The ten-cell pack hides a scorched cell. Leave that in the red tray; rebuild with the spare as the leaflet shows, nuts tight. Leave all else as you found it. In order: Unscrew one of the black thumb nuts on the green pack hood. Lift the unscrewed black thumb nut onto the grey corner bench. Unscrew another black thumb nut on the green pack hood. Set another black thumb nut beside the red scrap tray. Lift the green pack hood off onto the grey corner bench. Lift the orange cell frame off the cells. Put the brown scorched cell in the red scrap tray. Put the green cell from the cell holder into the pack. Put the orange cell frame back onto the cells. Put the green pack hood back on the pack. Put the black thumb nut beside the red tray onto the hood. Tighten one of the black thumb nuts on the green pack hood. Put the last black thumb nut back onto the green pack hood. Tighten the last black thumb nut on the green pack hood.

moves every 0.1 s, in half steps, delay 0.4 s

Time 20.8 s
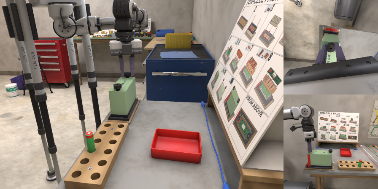C522 R485557432500600500598500522024e495510522

R500498500498384499500
R500498500498384499500
R500498500500384500500
R500498500499384502500
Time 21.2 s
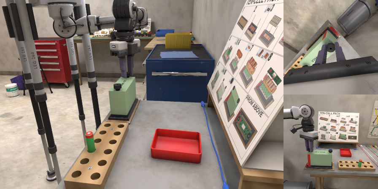C522 R485557432500600500556500583024e495508522

R500498500497384500500
R500498500498384499500
R500498500500384500500
R500498500500384500500
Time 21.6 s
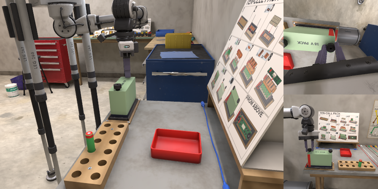C522 R485557432500600500473500596024e494505522

R500498500500384500500e498484503
R500498500500384500500
R500498500498384499500
R500498500498384499500
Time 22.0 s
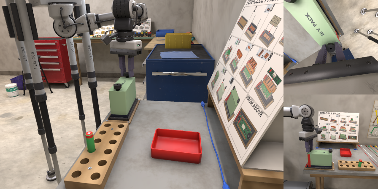C522 R485557432500600500409500541024e494501522

R500498500500384500500
R500498500500384500500e496480502
R500498500500384500500
R500498500499384502500
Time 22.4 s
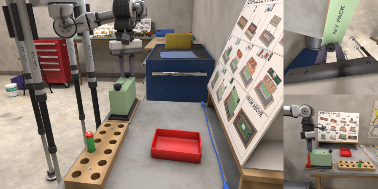C522 R485557432500600500410500457024e493497523

R500498500498384499500
R500498500498384499500
R500498500500384500500
R500498500500384500500e492474497
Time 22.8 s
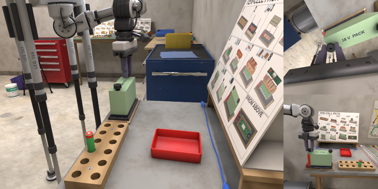C522 R485557432500600500475500403024e492492522

R500498500498392499500
R500498500500432500500
R500498500500476500500
hold
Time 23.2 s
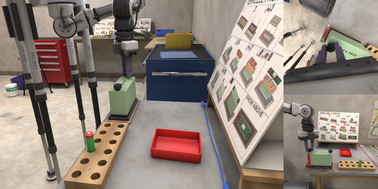C522 R485557432500600500558500419024e490486522

hold
hold
hold
R500496500
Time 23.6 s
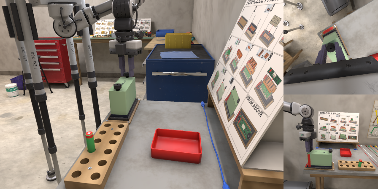C522 R485557432500600500591500458024e489482521

hold
hold
R500496500500500500510
R500496500500500500509
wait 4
R500502500500524500500
R499500502500568500500
R499500502500600500500
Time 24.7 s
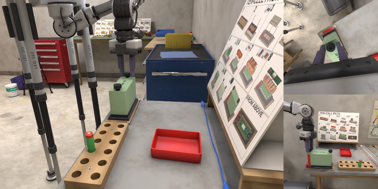C522 R485557432500600500591500458034e489482521

R500502500500610500500
R501500498500612500500
R500500500500612500500e509534505
R500500500500612500500
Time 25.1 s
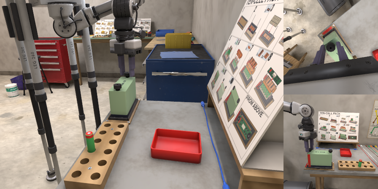C522 R485556432500600500579500438033e490484522

R500500500500612500500
R500500500501610498500
R500500500501610498500
R500500500500612500500
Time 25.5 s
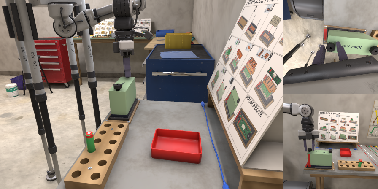C522 R485557432500600500507500400033e492490523

R500500500500612500500
R500502500500612500500
R500500500500612500500e504524498
R500500500500610500500
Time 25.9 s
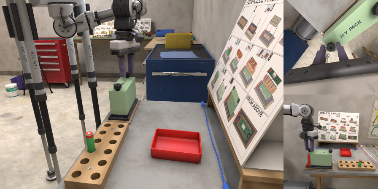C522 R485556432500600500431500428033e493495523

R500500500501610498500
R500500500501612498500
R500500500500612500500
R500500500500612500500
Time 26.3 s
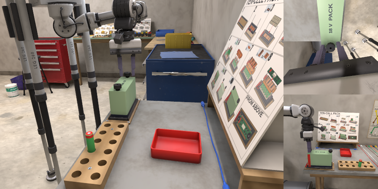C522 R485557432500600500400500504033e494500523

R500500500500612500500
R500500500501610498500e502520497
R500500500501610498500
R500500500500612500500
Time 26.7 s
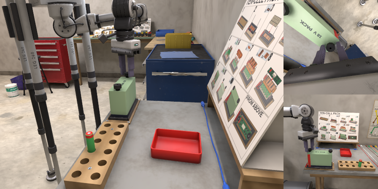C522 R484557432500600500436500577033e494504523

R500500500502612501500
R500500500501586498500
R500500500500542500500
hold
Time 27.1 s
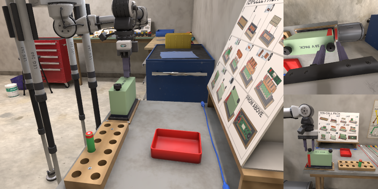C522 R485557432500600500514500599033e495507522

hold
hold
hold
hold
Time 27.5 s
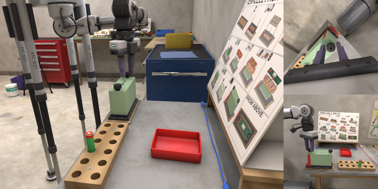C522 R484556432500600500567500574033e495509522

R500502500
hold
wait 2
R500500500500500500488
hold
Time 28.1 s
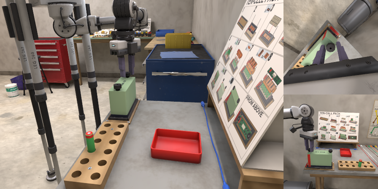C522 R485557432500600500568500574033e495509522

hold
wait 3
R500500500500476500500
R500500500500430500500
R500500500500400500500
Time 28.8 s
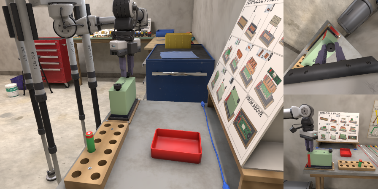C522 R485557432500600500568500574024e495509522

R500500500500390500500
R500500500500388500500e500494500
R500500500500388500500
R500500500500390500500
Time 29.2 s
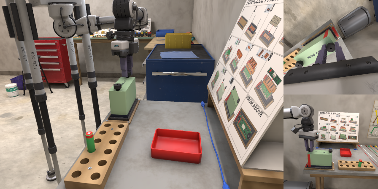C522 R485557432500600500539500592024e495508522

R500500500500390500500
R500500500500388500500
R499502502500388500500
R499502502499388502500
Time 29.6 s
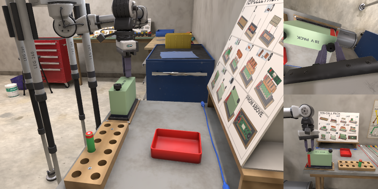C522 R485557432500600500458500591024e495506522

R499502502499388502500
R500502500500390500500
R500502500500390500500
R500502500500388500500
